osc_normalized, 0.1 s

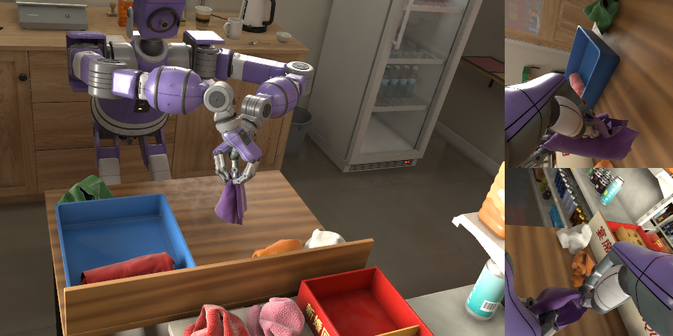R 609 122 197, -4 -8 -100, 74 67 -9, 0, tips 15 37 125, 22 50 126, 4 50 127, -12 47 122. L 542 127 139, 61 3 -80, -3 100 1, 0, tips 15 -37 126, 22 -52 126, 3 -51 127, -13 -48 122. Base. Camera 1634 -404 927, -75 41 -52, 39 91 16

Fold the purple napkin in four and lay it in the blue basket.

[-0.004, 0.001, 0.000, 0.006, -0.010, 0.086, 0.99, 0.000, 0.000, 0.000, 0.000, 0.000, 0.000, 0.000, 0.000, 0.000, 0.000, 0.000, 0.000, -0.004, 0.004, 0.003, -0.019, 0.017, 0.002, 1.00, 0.000, 0.000, 0.000, 0.000, 0.000, 0.000, 0.000, 0.000, 0.000, 0.000, 0.000, 0.000, 0.000, 0.000, 0.000]
